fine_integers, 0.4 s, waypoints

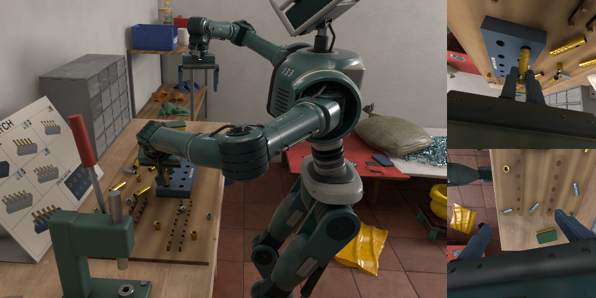R 399 -179 246, 0 0 -100, 97 25 0, 110. L 457 143 90, 0 -63 -78, 100 0 0, 16. Base. Camera 252 1066 598, 4 -90 -42, -100 -5 3
39871,-17891,24625,19262,24802,11,11000,45652,14293,8950,18344,18249,-6446,1569,0,0,0

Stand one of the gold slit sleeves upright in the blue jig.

39863,-17902,24629,19260,24800,12,11000,45645,14436,8317,17647,17514,-7219,0,1,1,0
